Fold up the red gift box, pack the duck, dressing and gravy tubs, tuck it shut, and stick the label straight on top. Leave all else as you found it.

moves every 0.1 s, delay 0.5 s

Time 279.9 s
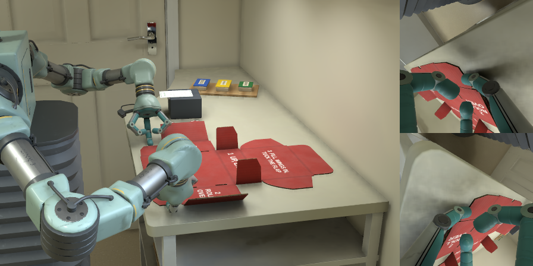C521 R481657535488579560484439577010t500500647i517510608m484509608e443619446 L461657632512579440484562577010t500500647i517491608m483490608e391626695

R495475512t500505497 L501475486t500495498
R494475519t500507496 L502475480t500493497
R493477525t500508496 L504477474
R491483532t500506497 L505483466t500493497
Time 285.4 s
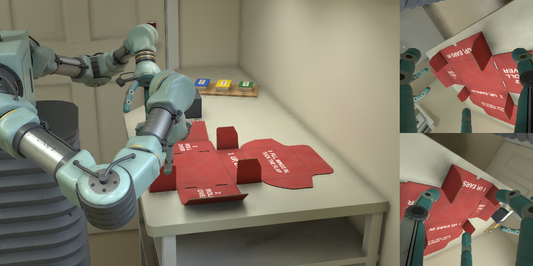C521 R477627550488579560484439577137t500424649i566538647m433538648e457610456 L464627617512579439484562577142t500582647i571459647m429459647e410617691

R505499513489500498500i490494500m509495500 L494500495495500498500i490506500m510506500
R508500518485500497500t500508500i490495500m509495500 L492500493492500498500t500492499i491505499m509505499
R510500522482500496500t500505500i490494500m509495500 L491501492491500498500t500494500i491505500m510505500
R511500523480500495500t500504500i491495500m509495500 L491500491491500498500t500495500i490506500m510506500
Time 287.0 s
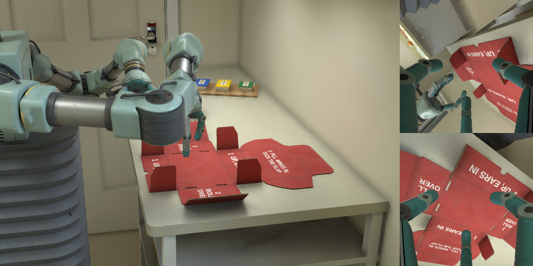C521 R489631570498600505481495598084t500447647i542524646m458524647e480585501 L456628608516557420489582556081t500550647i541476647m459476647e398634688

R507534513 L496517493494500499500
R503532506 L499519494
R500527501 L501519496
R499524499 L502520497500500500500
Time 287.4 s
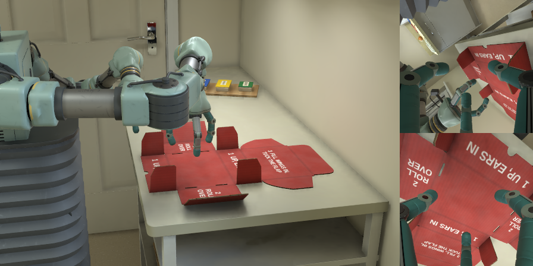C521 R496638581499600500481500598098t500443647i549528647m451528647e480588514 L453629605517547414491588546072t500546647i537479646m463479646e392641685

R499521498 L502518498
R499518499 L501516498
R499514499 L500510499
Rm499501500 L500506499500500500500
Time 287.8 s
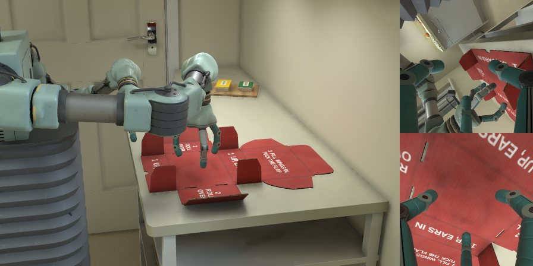C521 R499651586499600500481500598098t500443647i549529646m451528647e479595518 L452636602518541411492591540077t500547647i540477646m460477646e387646682

Rm499502500
hold
Ri500501502m498503501
R498513497499500500500
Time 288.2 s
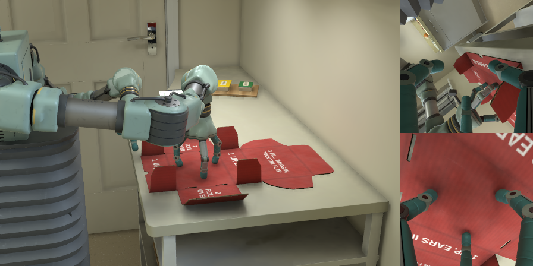C521 R499656586500600501481499598098t500443646i549528646m451527646e479599518 L453642602518541411492591540077t500547647i540477646m460477646e385648681

Rt500501501
hold
R498513498m498503501
Ri501501502
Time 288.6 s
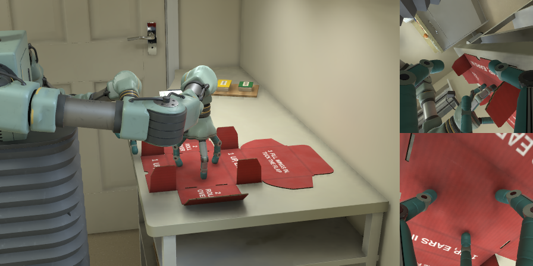C521 R499656586500600501481499598098t500442646i550528646m451527646e479599518 L453643602518541410492591540077t500547647i540477646m460477646e385648681

Rm497504502
Rm497504501 L502499499
Ri501502501
Ri501502501
Rm496505500
hold
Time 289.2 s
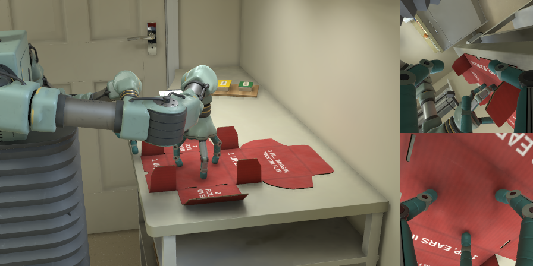C521 R499656586500600501481499598098t500443647i549528646m451527646e479598518 L453642602518541410492591540077t500547647i540477646m460477646e385648681

hold
L507499502
Rm495506501 L514498504
L516493505
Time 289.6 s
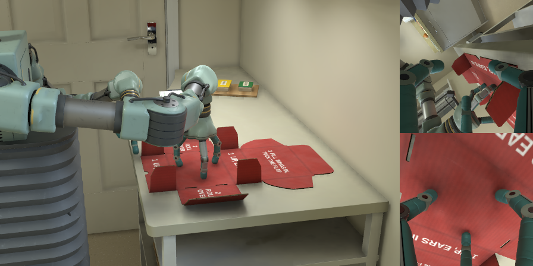C521 R499656586500600501481499598098t500443647i549528647m451528647e479599518 L453642602518541410492591540077t500547647i540477646m460477646e385648681

Ri502502501 L513487503500501500500
Rm495506500 L513483503
L515481503t500501500
Rm494506500 L519481504
L521482504t500501500
L523484504
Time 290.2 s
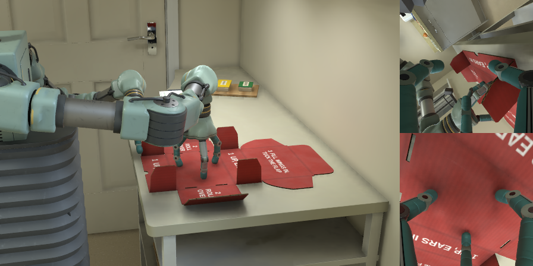C521 R499656586500600501481499598098t500443647i549529647m451528647e479599518 L457641603517541410492591540077t500546647i540477646m460477646e389647681

Ri504501501m497504500 L524486504
Rt500499500m498503500 L526489505t500502500
L528491505t500503500
Ri505501501m500502500 L529495505
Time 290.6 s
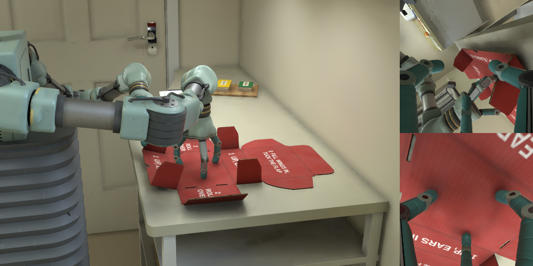C521 R499656586500600501481499598099t500443647i548529647m449530647e479598518 L462634604516541410491591540077t500546647i540477646m460477646e396643681

Rm500501500 L529498505t500504500
Rt500503500i499498500m502499500 L527502505t500505500
Rt500507500i493495500m508495500 L524504504
Ri492494500m508494501 L516504502t500506500
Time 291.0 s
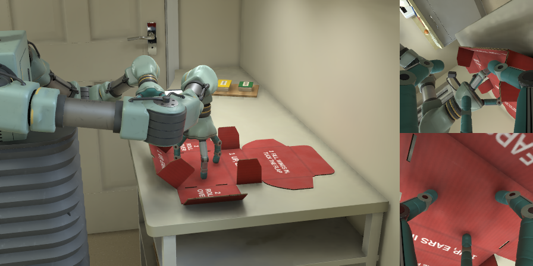C521 R499656586500600501481499598101t500443647i548529647m448531647e479598518 L469630606517541410491591540076t500545646i540477646m460477646e403640680

R498513497i494495501m508495501 L510501501
Rt500505500i495496501m506496501 L508490502t500507501
Rt500504500i497497501m505497501 L514478504500499499500e515489497
Rt500503500i498498501m504498501 L529473509501498498500e524482495
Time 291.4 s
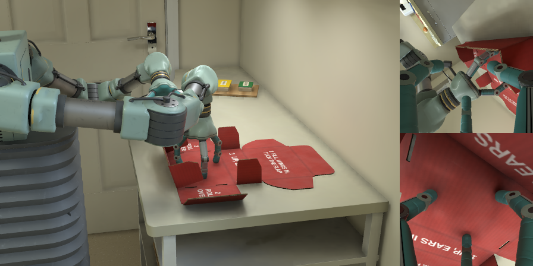C521 R499656586500600501481499598101t500443646i548529646m448531646e479598519 L478630607517541410492591540076t500545646i540477646m460477646e410637679

Rt500502501i499498501m503498501 L544476513502496496500t500501500
Ri499499501 L556487515503493493500t500498500
Ri500499501 L562496513503490491500t500496499
Rt500501500m502499501 L564502512504488489500t500497500
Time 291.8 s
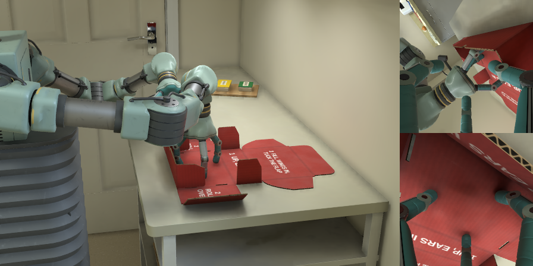C521 R499656587500600501481499598100t500443646i548529646m447530646e479598518 L482628608517541410492591540078t500548647i540477646m460477646e413635678

L564504510504487489500t500498500
L564507510505488489500
L562511509504489491500
L553517506503493493500
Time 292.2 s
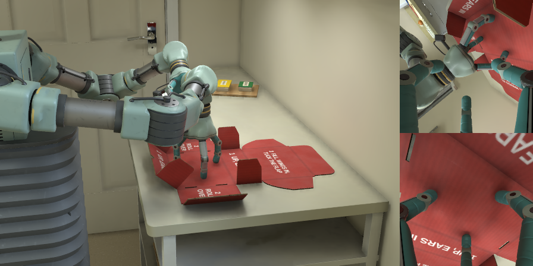C521 R499656587500600501481500598100t500443647i548529646m447530646e479598519 L501621614526542413496591542079t500549647i540477646m460477646e423627675

L540521503
L523516500
hold
L502501499
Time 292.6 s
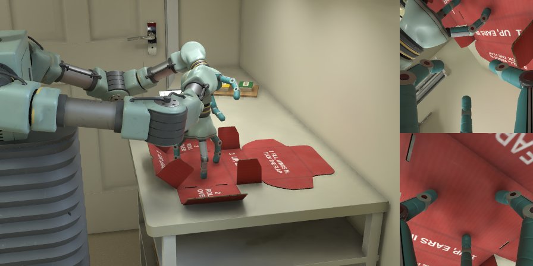C521 R499656586500600501481499598100t500443646i548529646m447531646e479598518 L524624618543541419501589546078t500547647i540477646m460477646e432623668

hold
L500500500500499500500
hold
hold
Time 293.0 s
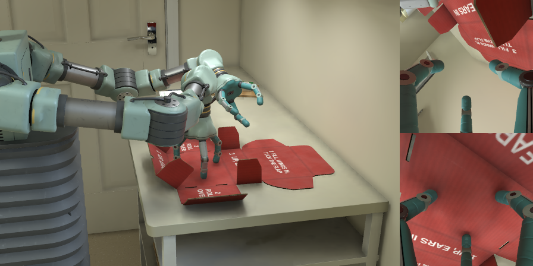C521 R499656586500600501481499598100t500443646i548529646m448531646e479598518 L534629618546540421503588547078t500547647i540477646m460477646e438620662

L500506498
L500514497
L500524496
L500528496500501500500
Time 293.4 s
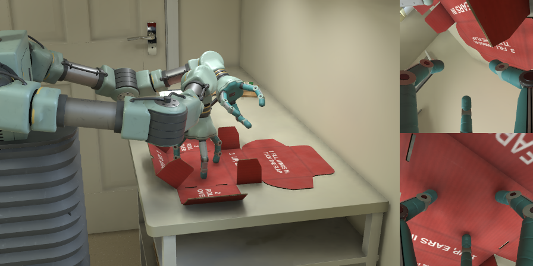C521 R499656586500600501481499598100t500443646i548529646m447531646e479598518 L535630619547540421503588547078t500547647i540477646m460477646e438621662

L500528495
L499523496
L493514495
L486505496501501500500
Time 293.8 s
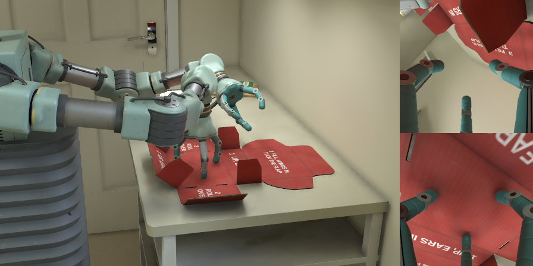C521 R499656586500600501481499598100t500443646i548529646m447531646e479598518 L535634618547540421503588547078t500547647i540477646m460477646e438622661

L484495496502503498500e491509506
L485489497503506496500e496502505
L485485497503509494500
L483484497504511493500
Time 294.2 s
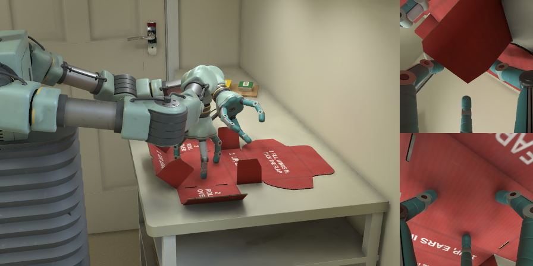C521 R499656586500600501481499598100t500443646i548529646m448531646e479598518 L533643617546540421503588547078t500547647i540477646m460477646e437626659

L479483497504512493500
L477483497504512493500t500498499
L474485496503512493500
L473488495503512492500
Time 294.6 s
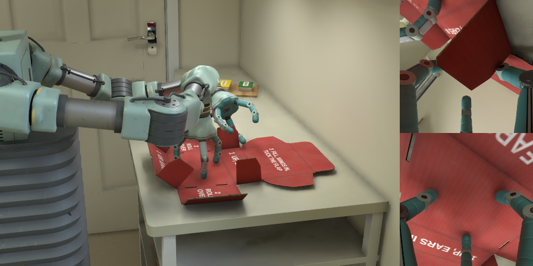C521 R499656586500600501481499598100t500443646i548529646m448531646e479598518 L528639616543541419512586549079t500548647i540477646m460477646e434628662

L472491494503512492500t500497500
L471493493503512492500t500497500
L471496492503512493500
L470499492502512493500
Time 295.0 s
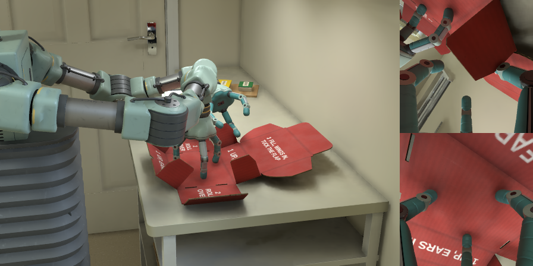C521 R499656586500600501481499598100t500443646i549528646m448531646e479598518 L521634615535541416528582551079t500549646i540477646m460477646e432626666

L470502492502512493500
L471505493502512493500
L473507493502512493500t500501501
L476509494501511494500t500502501
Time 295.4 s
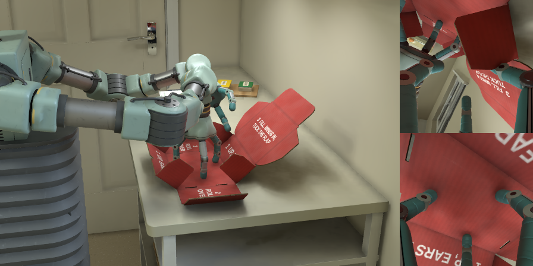C521 R499656586500600501481499598100t500443646i549528646m448531646e479598518 L511631613527541413544575549077t500546646i540477646m460477646e428627670

L481509495t500503501
L487509496
L493507497500500501500t500505500
Lt500506500
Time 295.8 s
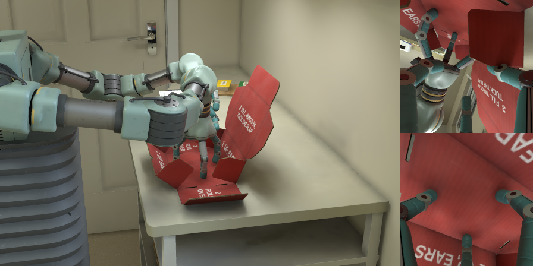C521 R499656586500600501481499598100t500443646i549528646m448531646e479598518 L502632612520541411557569545076t500544646i540477646m460477646e424628673

hold
L501503499t500508500
Lt500508501
R499511497 Lt500509501
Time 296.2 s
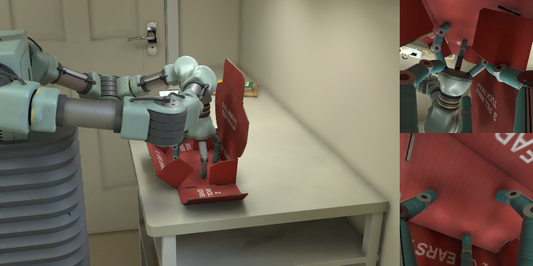C521 R499656586500600501481499598100t500443646i549528645m448531646e479598518 L497634611516541410562567542075t500543647i540477646m460477646e421630675

R498500498 Lt500509501
R495487499
R487470501499497500500 Lt500510500
R478455503500493500500t500499500i501500500m502498500
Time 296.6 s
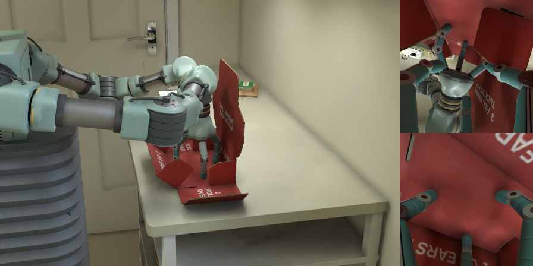C521 R499656586500600501481499598100t500443646i549528646m448531646e479598518 L497634611517541410562566542076t500544646i540477646m460477646e421630675

R464454502500487500500 Lt500512500
R453462500500482500500
R445478498500480500500 Lt500511500
R441492496500480500500 Lt500511500
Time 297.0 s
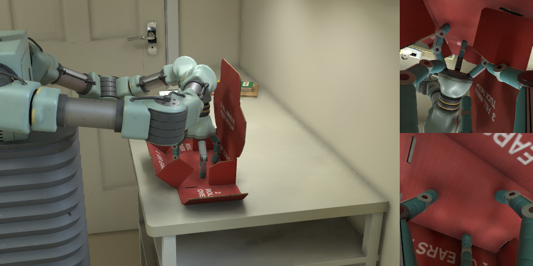C521 R497653586500600500480500598098t500444646i548528646m449530647e479596518 L497634611517541410562566542075t500544647i540477646m460477646e421630675

R440502494500482501500 Lt500511500
R439506493500483501500
R440511493500484501500e498517509 Lt500512500
R444516493499485501500
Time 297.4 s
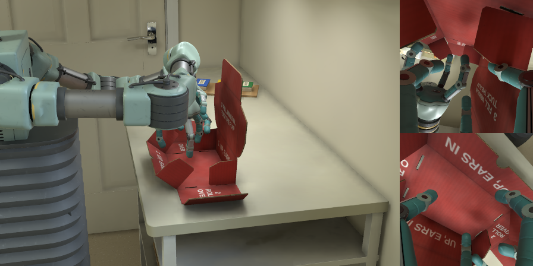C521 R483639587501600500462500592098t500443646i549528646m450529647e480587517 L497633611517541410562566542077t500546646i540477646m460477646e421630675

R462523494499489501500
R482527497500493501500
R502521500
R511511501
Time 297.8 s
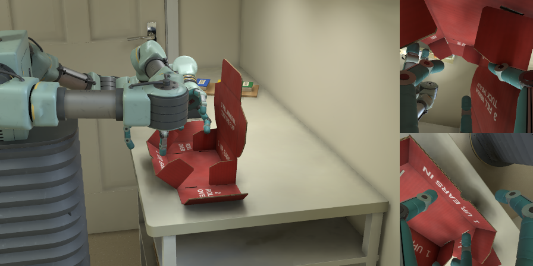C521 R459641585501600501441500581099t500443646i549528646m450529647e480590518 L497633611517541410562566542077t500546646i540477646m460477646e421630675

R515498502 Lt500512500
R514491502
R514487502
R515488502
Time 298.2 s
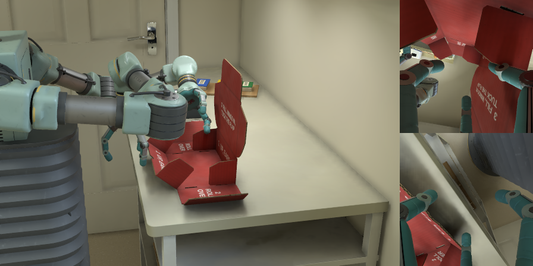C521 R452649584500600500435500576099t500443646i549528646m450529647e479597520 L497633611517541410562566542077t500547646i540477646m460477646e421630675

R516489502
R517491503m498499500
R518492503 Lt500512501
R518494503m497499499
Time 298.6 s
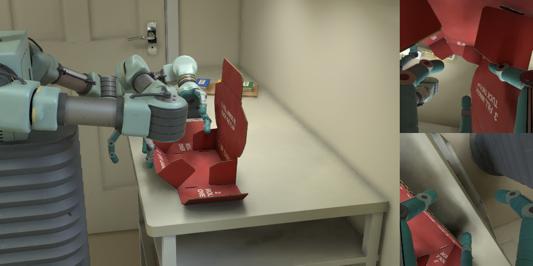C521 R457648585500600500434499576098t500443646i549528646m452529647e479595519 L497633611517541410562566542078t500547646i540477646m460477646e421630675

R519496503
R518498503m496498499 Lt500512500
R513498502m495499500
Rm494499500 Lt500509499
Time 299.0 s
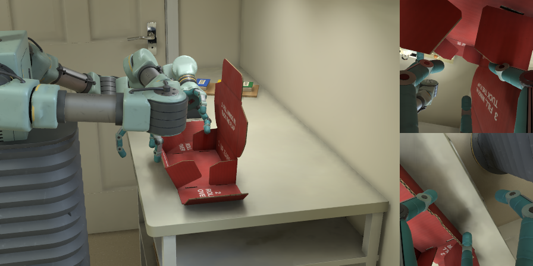C521 R463644586500600500434499575097t500443646i549528646m452529647e480592519 L497633611517541410562566542078t500547647i540477646m460477646e421630675

Rm494499500
Rm494499500 Lt500508499
Lt500507500
Rm494499500
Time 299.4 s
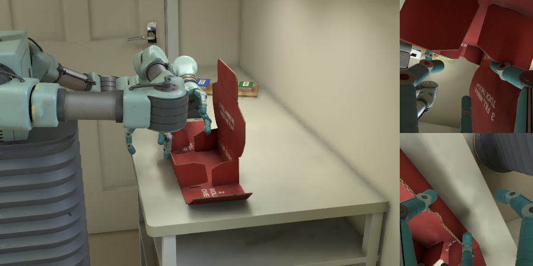C521 R468643588500600501434499575097t500443646i549528646m453529646e480590518 L497633611517541410562566542079t500550647i540477646m460477646e421630675

hold
Rm495499500 L500505499498500501500t500507500
L499506501497501498500t500506500
L498506502495501494500
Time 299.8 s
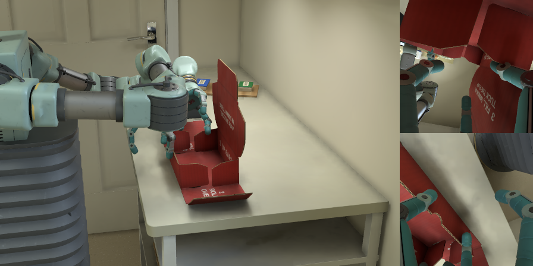C521 R469643588500600501434499575098t500443646i549528646m451529646e480590518 L497634611517541410562566542079t500549646i540477646m460477646e421630675

L497507504493502489500
L496507504492503486500t500506501
L496508505491504485500
Rm497500500 L496507505491504485500
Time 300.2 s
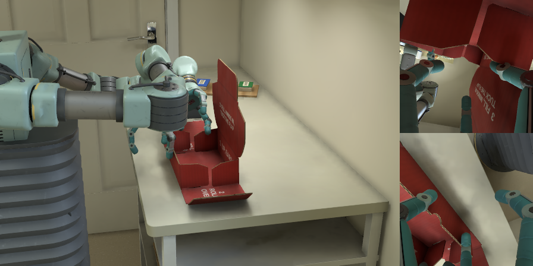C521 R469643588500600501434499575099t500443646i549528646m450528647e480590518 L497634611517540410563566541079t500549646i540477646m460477646e421631675

L497507504492503487500
Rm498500500 L498506502494502491500t500505500
L499507498497501495500i504502500
R499500499 L500507496t500501499i503505500m502501500
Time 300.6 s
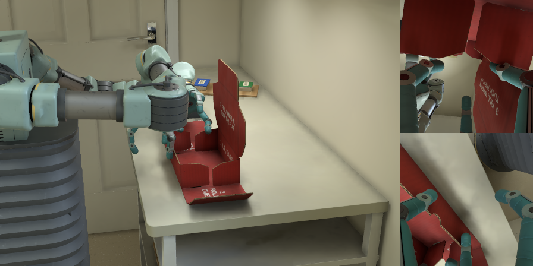C521 R469643588500600501434499575099t500443646i549528646m449528647e480590518 L496634612520530407575557534079t500548647i540477646m460477646e417635674

Rm501500500 Lt500495499i499508500m507504500
Lt500494499m507504499
Rm502501500 Li504505501m503502500
Rm502500500 Li507503500m499499500
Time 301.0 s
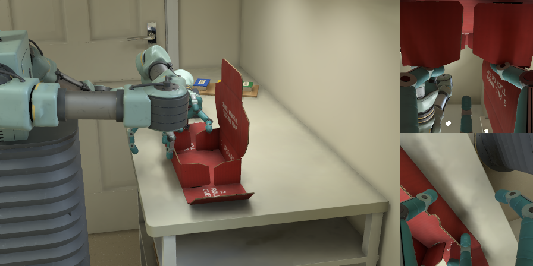C521 R469643588500600500435499576100t500443646i549528646m448528647e480590518 L495635614520520404583549527078t500550647i534473646m460477646e415639673

Rm502500500 Li509502500m497498500
R498494496t500506500i494496500m505497500 Lt500502500i510502500m497498500
R493484488t500512500i489494500m510495500 Li510502501m497498500
R493475474500502499500i489494500m510495500 Li510502501
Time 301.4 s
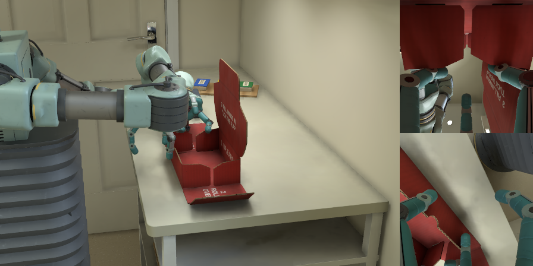C521 R469644588500600500435499576099t500443646i549528646m448529647e480590518 L495636613520520404583549527065t500544646i529476646m465480646e415639673

R499473454500506500500t500507500i495498500m509495500 Li510502501
R507476438500509500500t500504500i496498500m504498500
R513480428500511501500t500501500i498499500 Lt500502501i510502501
R519483428500513500500t500507499i490494498m508495498
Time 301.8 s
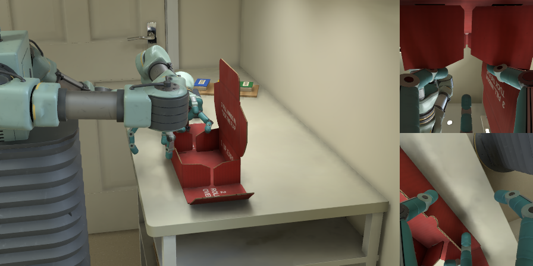C521 R468642587500600500435500576089t500448646i544525646m453526647e480589517 L495635613520520404583549527068t500544646i529475645m462478646e415639673

R529489432502514501500t500501500i498499500m502498500 Lm499500501
R538495437503514502500i501500500m501500500
R546500439505515502500t500498501i504502501 Lm499500500
R549502441505515502500
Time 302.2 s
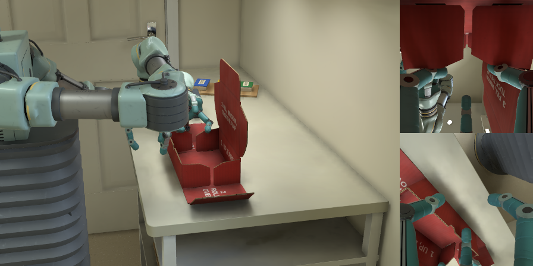C521 R470633565500600501443499582073t500456646i537522646m461523647e479584499 L495635613519520404583549527070t500545646i530475646m461477646e415639673

R550502441505515502500
R550503443505514502500m499500500
R550507445505514502500
R550517454505512502500
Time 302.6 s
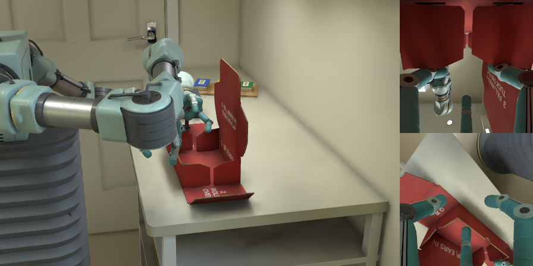C521 R482631545498600504456495590068t500457646i536521646m464521646e472583474 L495635613519520404583549527071t500546647i530475646m460477647e415639673

R547534470505508501500
R540547486505504501500
R526552498
R514543503502500500500
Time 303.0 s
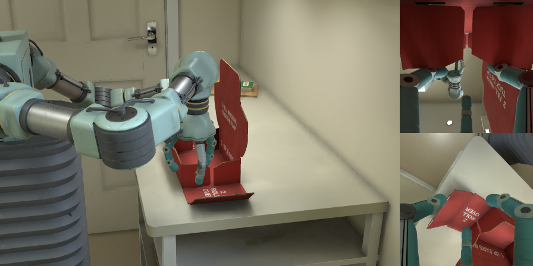C521 R499632525497599512473488596070t500457647i537521646m463521646e464585459 L495635613519520404583549527072t500546647i531475646m460477646e415639673

R504525504 L499504500
hold
hold
R499499501500500499500
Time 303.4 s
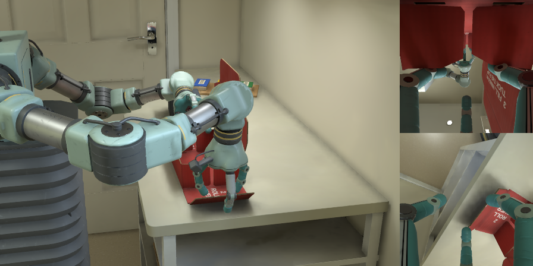C521 R514647517495598518481481596070t500457647i537521646m463521646e464593459 L495635613519520404583549527072t500545647i531474646m460477646e415639673

hold
hold
R498498509501500500500
R497498517503500501500
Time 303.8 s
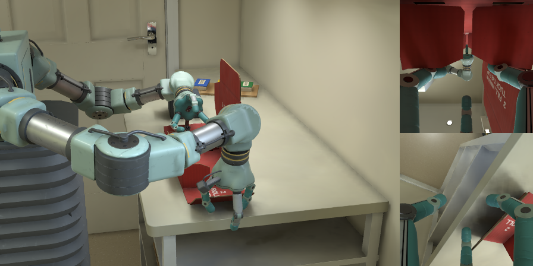C521 R515653517496598519480481596070t500457647i537521646m463521646e464596461 L495635613519520404583549527072t500545647i531474646m460477646e415639673

R495495523509500502500
R495493524515500503500
R494493524515500503500
R494496524512500502500
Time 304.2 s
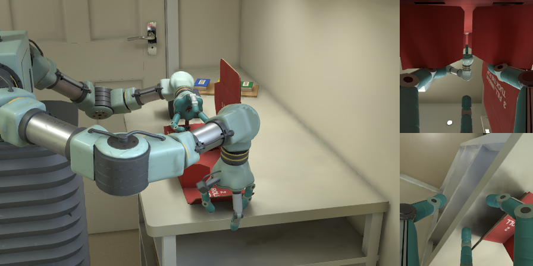C521 R515653519496598519480480596070t500457647i537521646m463521646e464597461 L495635613519520404583549527072t500546647i531474646m460477646e415639673

R494497524509500502500
R494496524511500502500
R494491523517500504500
R494488522524500505500
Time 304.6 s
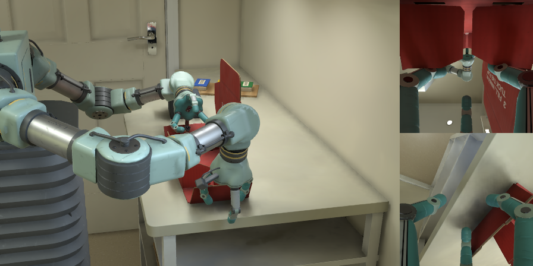C521 R514652526493594532481467592070t500457647i537521646m463521646e464600461 L495635613519520404583549527072t500546647i531474646m460477646e415639673

R494486524532500507500i501502501
R493486528536500507500i501504501m500503501
R492487534534500507500m500504501
R491487539528500506500i501505501
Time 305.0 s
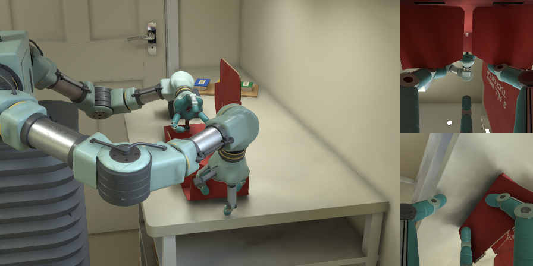C521 R512650536490587548483451585069t500457647i537519646m463519646e464604463 L495635613519520404583549527072t500546647i531474646m460477646e415639673

R490486541
R490483541504500501500m500501500
R490483539490500498500i500499500
R491486536480500495500
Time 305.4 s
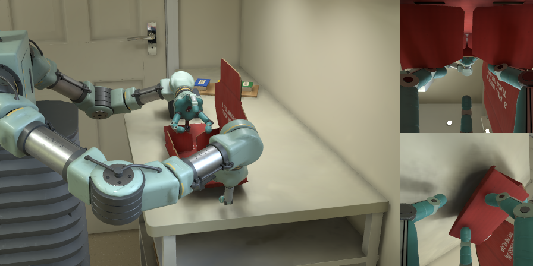C521 R510644546484560578488420559070t500457647i537521646m463522647e460614462 L495635612519520404583549527072t500546647i531474646m460477646e415639673

R492493531471499494500i499497499m500499500
R494500524467500493500m500498500
R496506517469500493500t500502499i499497499
R497510510474500494500t500503499m500498500
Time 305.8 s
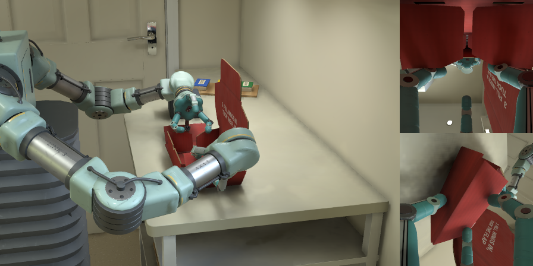C521 R508639558483555582489416554072t500456647i538524647m463524647e462617467 L495635613519520404583549527072t500545647i531474646m460477646e415639673

R498513504482500496500i500498500m500498500
R499516501488500497500m500499500
R500517497492500498500
R500514496494500499500
